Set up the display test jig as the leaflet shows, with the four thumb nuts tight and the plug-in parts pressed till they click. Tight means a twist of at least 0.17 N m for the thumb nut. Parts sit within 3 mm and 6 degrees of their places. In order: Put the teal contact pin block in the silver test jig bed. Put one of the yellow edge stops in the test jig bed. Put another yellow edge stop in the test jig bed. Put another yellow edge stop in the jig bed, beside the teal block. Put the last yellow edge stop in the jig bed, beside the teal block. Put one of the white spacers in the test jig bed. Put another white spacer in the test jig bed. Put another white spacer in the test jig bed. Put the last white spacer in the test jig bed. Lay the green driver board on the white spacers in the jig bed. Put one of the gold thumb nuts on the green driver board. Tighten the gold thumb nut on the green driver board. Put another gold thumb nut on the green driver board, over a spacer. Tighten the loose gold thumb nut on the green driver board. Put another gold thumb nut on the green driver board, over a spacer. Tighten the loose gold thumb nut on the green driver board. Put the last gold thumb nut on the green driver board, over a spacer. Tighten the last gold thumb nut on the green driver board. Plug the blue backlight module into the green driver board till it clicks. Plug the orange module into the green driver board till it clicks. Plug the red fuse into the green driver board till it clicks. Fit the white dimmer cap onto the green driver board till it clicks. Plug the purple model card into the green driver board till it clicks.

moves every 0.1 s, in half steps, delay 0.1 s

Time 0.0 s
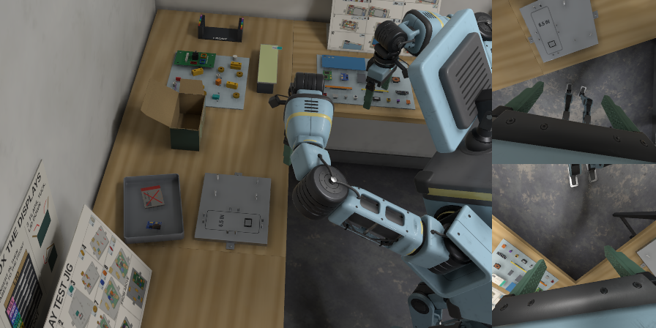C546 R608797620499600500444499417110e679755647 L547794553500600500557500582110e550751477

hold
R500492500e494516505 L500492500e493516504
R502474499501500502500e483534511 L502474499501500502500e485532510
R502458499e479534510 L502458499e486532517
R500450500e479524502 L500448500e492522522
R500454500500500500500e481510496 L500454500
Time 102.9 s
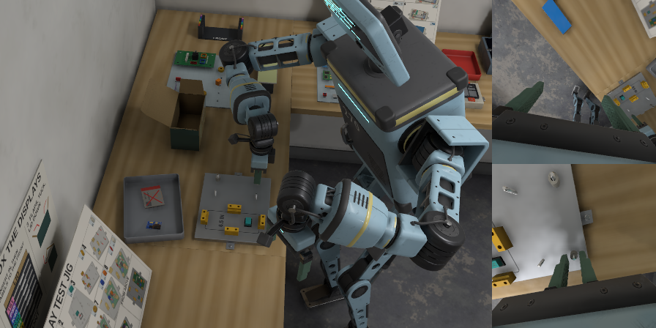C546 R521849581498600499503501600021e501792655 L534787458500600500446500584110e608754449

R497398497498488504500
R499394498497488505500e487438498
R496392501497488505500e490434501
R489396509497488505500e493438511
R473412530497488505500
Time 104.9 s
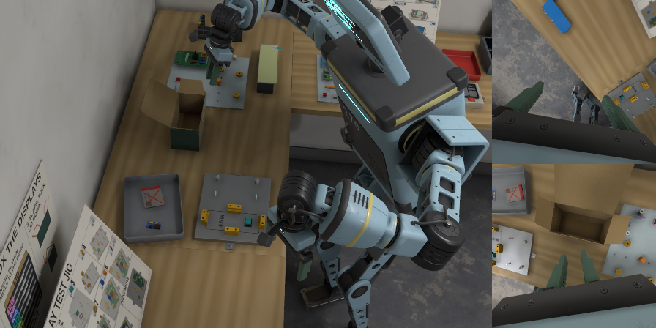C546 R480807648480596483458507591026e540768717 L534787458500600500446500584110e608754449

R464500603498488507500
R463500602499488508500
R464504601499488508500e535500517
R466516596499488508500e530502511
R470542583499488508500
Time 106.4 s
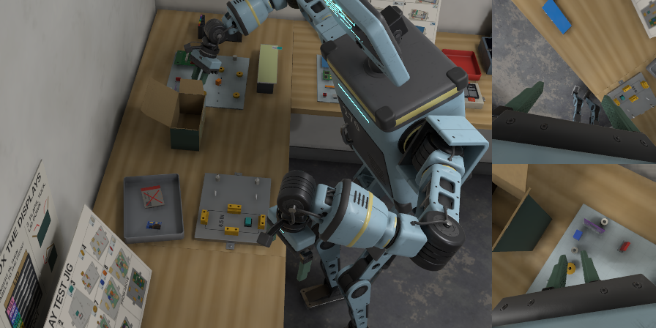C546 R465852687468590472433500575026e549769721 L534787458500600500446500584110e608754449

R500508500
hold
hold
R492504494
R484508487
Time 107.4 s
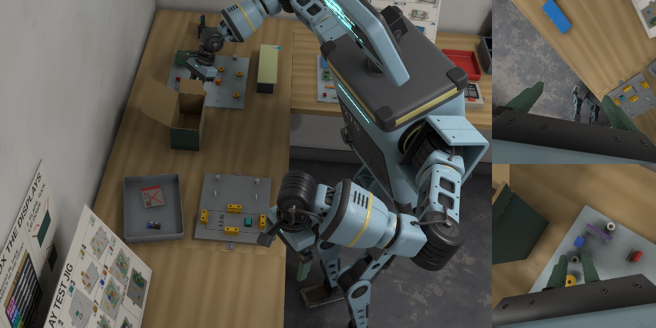C546 R462856684468590472433500575026e544771719 L534787458500600500446500584110e608754449

R500500500500500500474
hold
hold
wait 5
R511482509
R520458517
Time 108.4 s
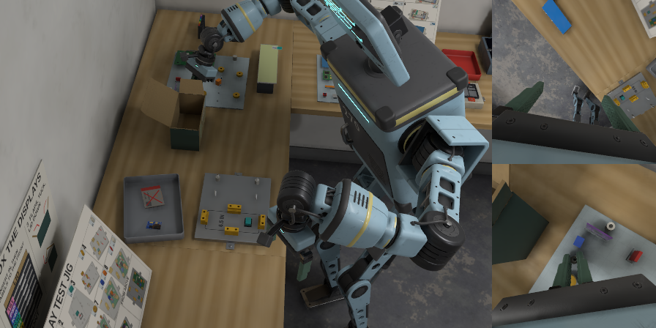C546 R462856684468590472433500575012e546771720 L534787458500600500446500584110e608754449

R514430514
R505408506e536488514
R501396502
R500392500
R500392500
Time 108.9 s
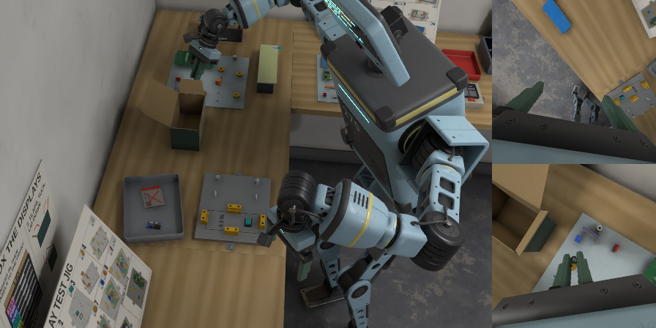C546 R465833687468590472433500575012e555766723 L534787458500600500446500584110e608754449

R499392496
R503400482
R506414461
R512448430
R517482405
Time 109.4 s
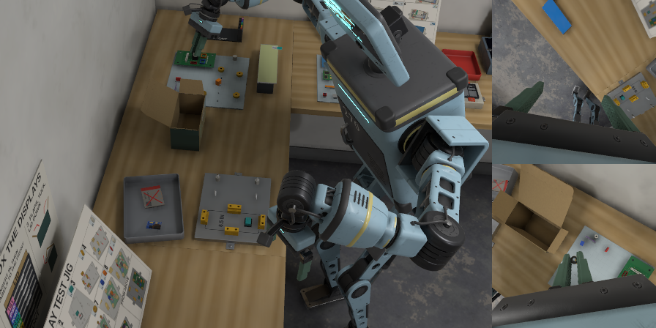C546 R466808681468590472433500575012e554765723 L534787458500600500446500584110e608754449

R519500392
R521500391
R521500391
R521500391
R521500391
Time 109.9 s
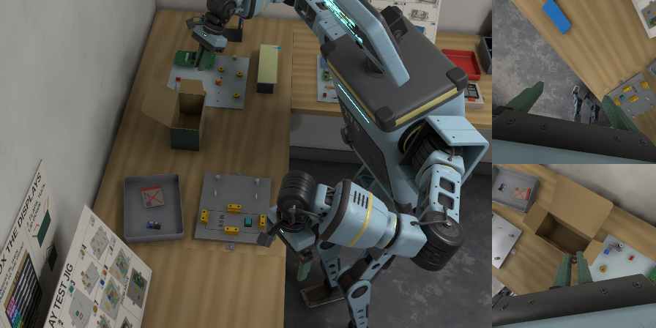C546 R472807652468591472433500575012e543768719 L534787458500600500446500584110e608754449

R521500391e433514465
R520500394498498501500e431510456
R519498392e429508450
R522502393500500500500
R521498391
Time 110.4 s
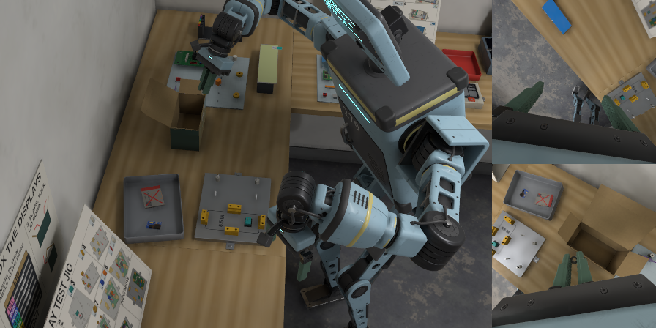C546 R477807623468590471433500574012e524771706 L534787458500600500446500584110e608754449

R521500391
R521500391 L500500500
R521500391
R522500393e442500403
R522500393
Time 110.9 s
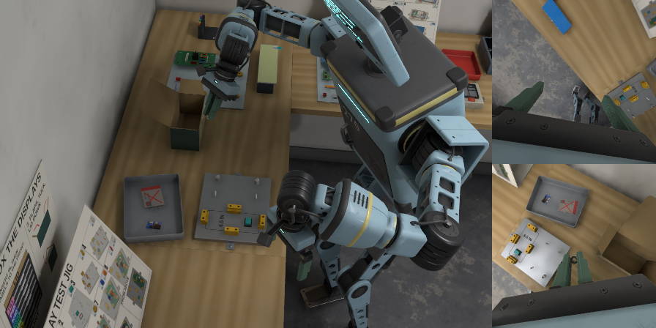C546 R483807594468591472433500574012e506774682 L534787458500600500446500584110e608754449

R522500393
R520508394
R517522402
R512556437
R507590471
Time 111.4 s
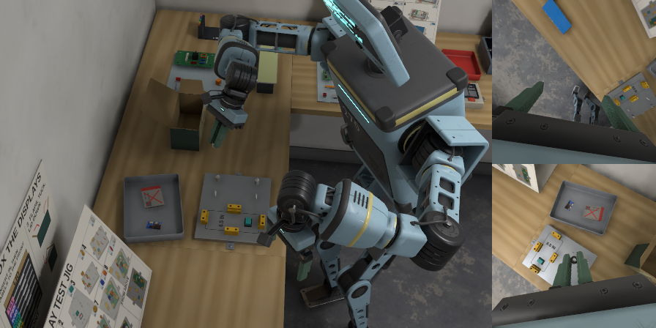C546 R488810567468591472433500574012e498777656 L534787458500600500446500584110e608754449

R500606494e507548502
R501608502
R501598502500498500500
R502588499
R500566500
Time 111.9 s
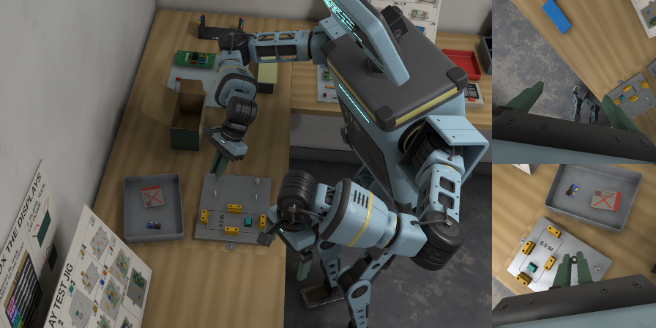C546 R488837565469591472432499574012e500790657 L534787458500600500446500584110e608754449

R501548502
R501526502
R500508500
hold
hold
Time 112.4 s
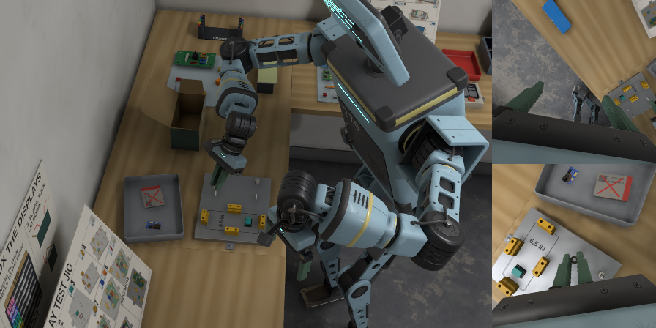C546 R488846565469591472432499574012e501793657 L534787458500600500446500584110e608754449

R500502500
R498504501
R497506500
R497506500
R500506500
R500508500
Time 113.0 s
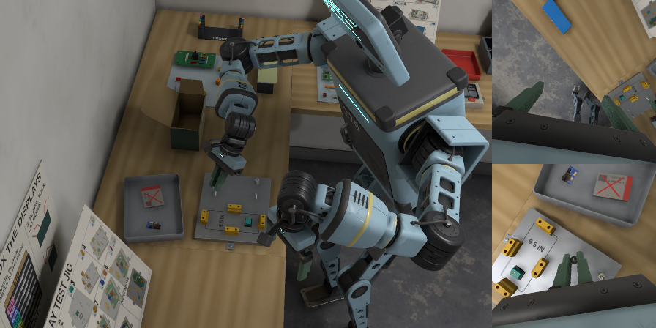C546 R488847565469591472432499574012e501794657 L534787458500600500446500584110e608754449

R500510500
R502510499
R502510499
R500512500
R500512500
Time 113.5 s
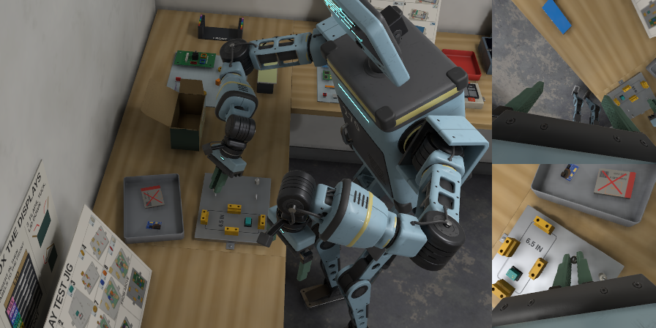C546 R488850565469591472432499574012e502795657 L534787458500600500446500584110e608754449

R500510500
R500510500e499498498
R500512500
R500510500
R500510500
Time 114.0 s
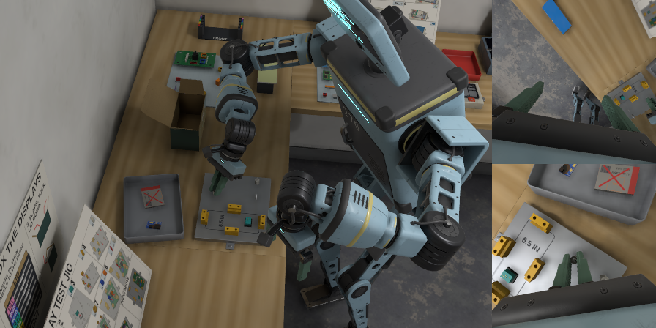C546 R488853565468591472432499574012e502796657 L534787458500600500446500584110e608754449

R500510500
R500512500
R500510500
R500514500
R500516500
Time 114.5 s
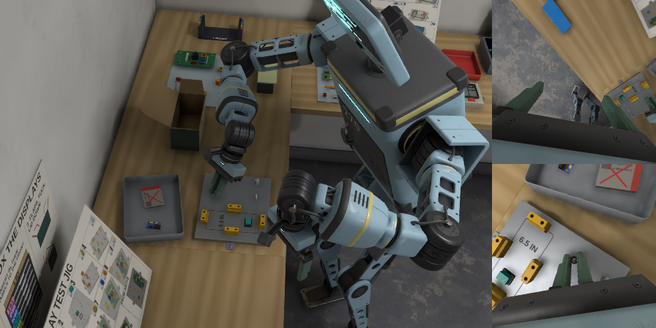C546 R488854565468590472432499574012e502797657 L534786458500600500446500584110e608754449

R500500500
hold
hold
hold
hold
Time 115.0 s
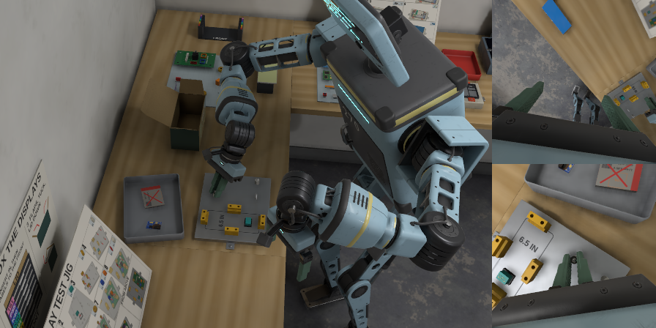C546 R488854565469591472432499574012e502797657 L534787458500600500446500584110e608754449

hold
R500500500500500500510
R500500500500500500509
hold
hold
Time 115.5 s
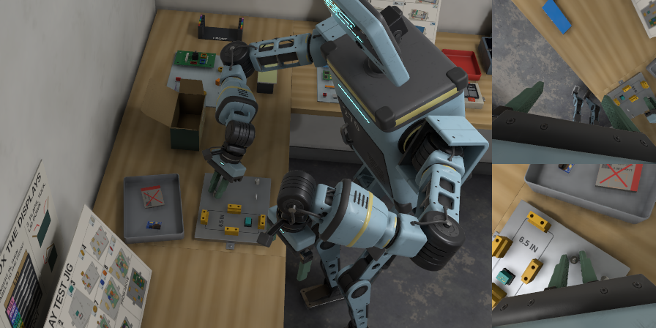C546 R488854565469591472432499574021e502797657 L534787458500600500446500584110e608754449

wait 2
R500498500
R500478500
R500454500501496502500
R499428498501484504500
R500412497501472504505
R500400497501468504500
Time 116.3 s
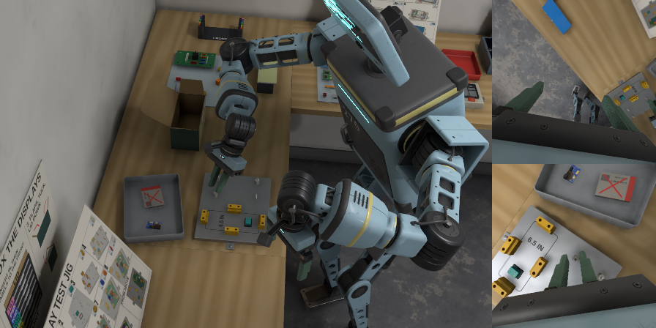C546 R488843565469590470427498568021e500790658 L534787458500600500446500584110e608754449

R500396500502466506500e490438513
R500394503502464506500e493436516
R496396508502464506500e497442521
R489410530502466506500
R478428558502466506500
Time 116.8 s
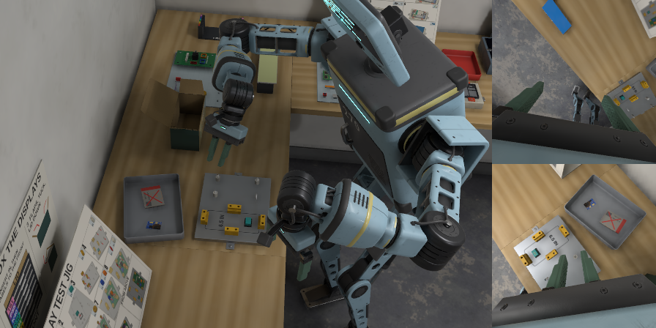C546 R488815566475589462409492541026e499775665 L534787458500600500446500584110e608754449

R471456580505466506500
R465482592505464506500
R465496598505464506500
R463500599505466506500
R463502599507466505500
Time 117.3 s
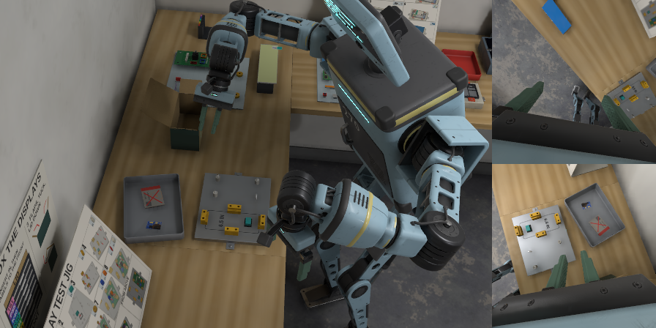C546 R480807589482589459402485510026e509773687 L534787458500600500446500584110e608754449

R463502599507464505500e542492562
R466502599508464506500
R466500599508466506500
R464500601508466506500
R463502599508464506500
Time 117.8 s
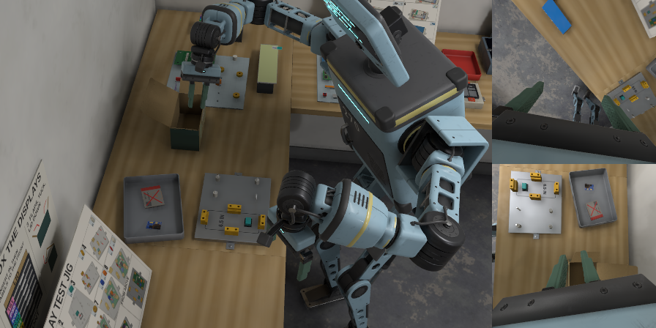C546 R470807616491591460405480477026e519772700 L534786458500600500446500584110e608754449

R463502599508464506500
R464502601510466505500
R464500601510466505500
R463500599511466507500
R463502602511466507500
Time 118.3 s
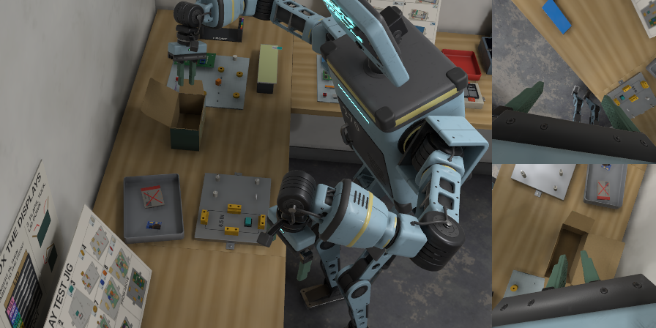C546 R460807643498594465418478447026e523771705 L534787458500600500446500584110e608754449

R463502602511466507500e500490500
R463500602511466507500
R463500602512466505500
R463504602512466505500
R463510599514466507500
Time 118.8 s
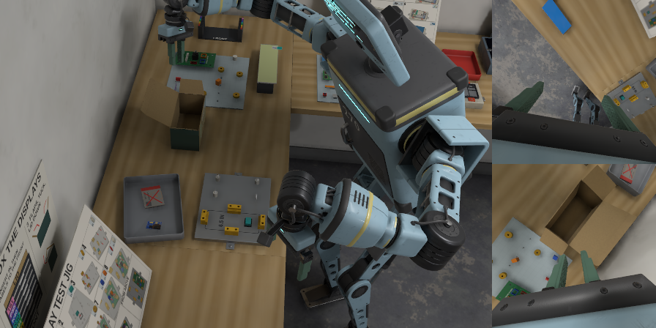C546 R450807670502597474440480422026e521770703 L534787458500600500446500584110e608754449

R467530591514466507500
R471554577515468506500
R479582552516468507500
R489600527516466507500
R496606511516466507500
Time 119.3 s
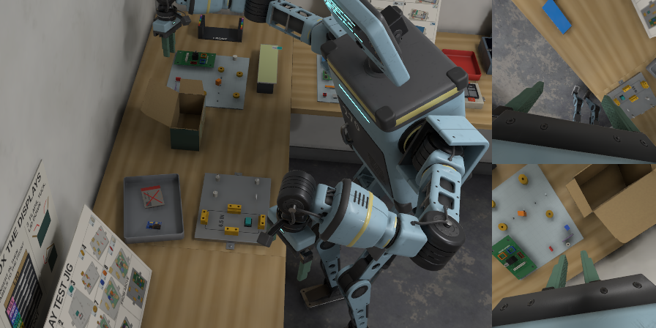C546 R443821690503599487467488406026e518774700 L534787458500600500446500584110e608754449

R498604504514468507500
R498594504512472505500
R500582503512476505500
R500564500508484504500
R500546500
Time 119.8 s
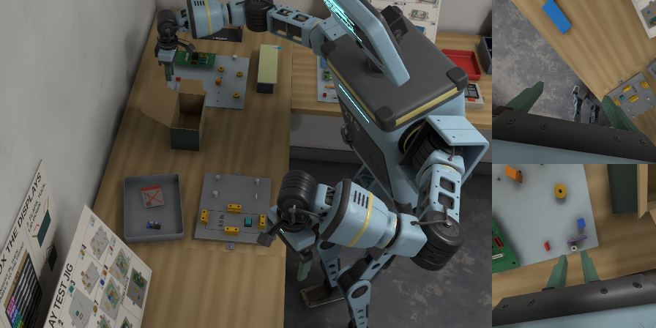C546 R443846691500600499493499400026e518781699 L534787458500600500446500584110e608754449

R498524501
R500508500
hold
hold
R498516501
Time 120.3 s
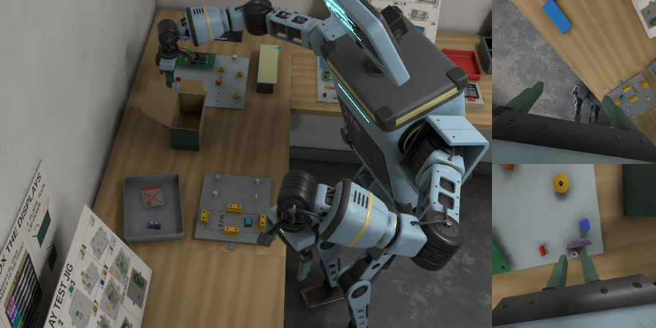C546 R442850691499600500494500400026e518782698 L534787458500600500446500584110e608754449

R497530500e492504491
R497532500
R497524500
hold
hold
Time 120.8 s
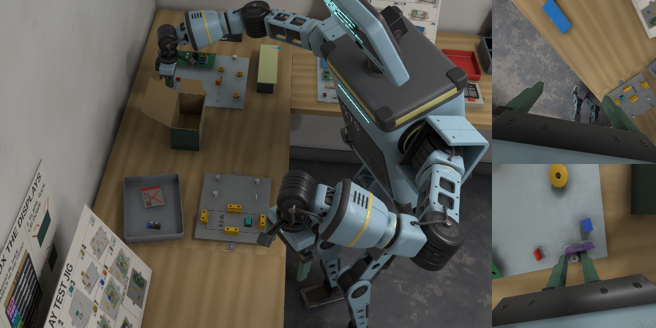C546 R442857691499600500494500400026e517784696 L534787458500600500446500584110e608754449

R500500500
R500500500500500500474
hold
hold
hold
